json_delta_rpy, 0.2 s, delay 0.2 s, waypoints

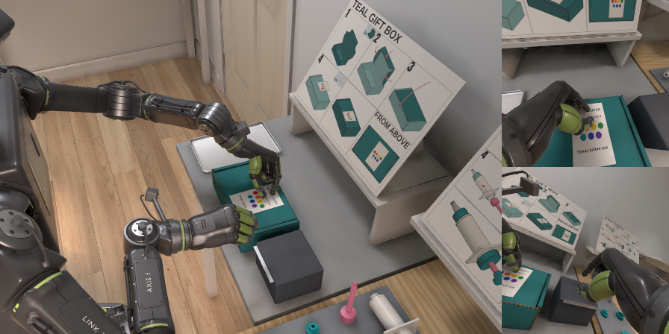R 457 -168 153, 69 6 -72, 71 -21 67, 7, tips 15 31 124, 15 63 125, 7 44 74, -10 40 66, -22 39 60. L 570 -14 74, -6 -58 -81, -98 -14 17, 4, tips 15 -31 124, 16 -56 124, 6 -44 74, -10 -40 66, -21 -39 59. Base. Camera 227 -794 951, 26 68 -68, 93 -36 -1

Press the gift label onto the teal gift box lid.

{"right": {"position": {"x": -0.5, "y": -0.4, "z": -0.2}, "rotation": {"roll": -0.3, "pitch": 0.7, "yaw": 0.0}, "grip": 0.36, "thumb": {"thumb_x": 0.0, "thumb_y": -20.6, "thumb_z": 0.0}, "index": {"index_x": 0.0, "index_y": 20.0, "index_z": 0.0}, "middle": {"middle_x": 0.0, "middle_y": 0.1, "middle_z": 0.1}, "ring": {"ring_x": 0.0, "ring_y": -0.1, "ring_z": 0.0}, "little": {"little_x": 0.2, "little_y": 0.0, "little_z": 0.1}}, "left": {"position": {"x": 1.5, "y": 1.4, "z": -2.6}, "rotation": {"roll": 0.2, "pitch": 0.1, "yaw": 0.1}, "grip": 0.40, "thumb": {"thumb_x": 0.0, "thumb_y": 19.4, "thumb_z": 0.0}, "index": {"index_x": -1.7, "index_y": -39.9, "index_z": -0.5}, "middle": {"middle_x": -0.1, "middle_y": 0.0, "middle_z": 0.3}, "ring": {"ring_x": 0.0, "ring_y": -0.1, "ring_z": -0.1}, "little": {"little_x": -0.4, "little_y": 0.0, "little_z": 0.5}}, "base": {"forward": 0.1, "left": 0.0, "turn_left": 0.0}}
